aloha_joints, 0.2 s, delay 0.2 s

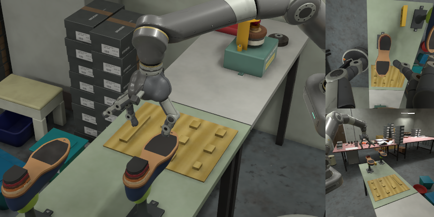R joints -35 42 -21 63 -13 91 16, 679 268 389, 1 0 -100, 89 -46 1, 75, tips 0 -50 176, 30 125 157, 0 48 178, -30 124 158. Torso joints 857. Base. Camera 652 1450 1273, -1 -82 -57, -100 0 2
[-0.612, 0.726, -0.372, 1.107, -0.225, 1.597, 0.272, 0.49, 0.000, -0.050, 0.176, 0.030, 0.125, 0.157, 0.000, 0.048, 0.178, -0.030, 0.124, 0.158, 0.857, 0.000, 0.000, 0.000]

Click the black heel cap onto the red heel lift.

[-0.613, 0.713, -0.372, 1.119, -0.232, 1.612, 0.264, 0.50, 0.000, -0.051, 0.176, 0.030, 0.125, 0.157, 0.000, 0.048, 0.178, -0.030, 0.124, 0.157, 0.857, 0.000, 0.000, 0.000]
